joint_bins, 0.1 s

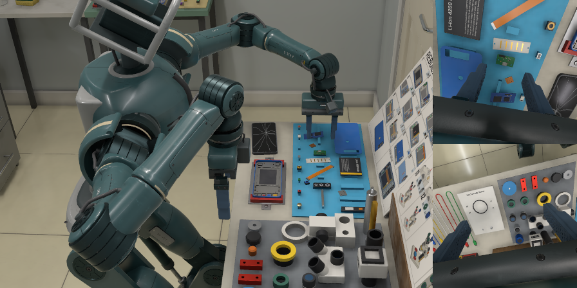R joints 150 75 -109 126 -53 112 -124, 270 -306 327, 0 0 -100, -1 100 0, 110. L joints 80 55 -85 101 -95 87 -44, 465 261 76, -1 -4 -100, -100 0 1, 54. Torso joints 334. Base. Camera 397 -1193 1061, -13 81 -57, 99 11 -6

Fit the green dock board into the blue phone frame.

128 128 128 128 128 128 128 255 125 128 127 127 125 124 127 36 128 128 128 128
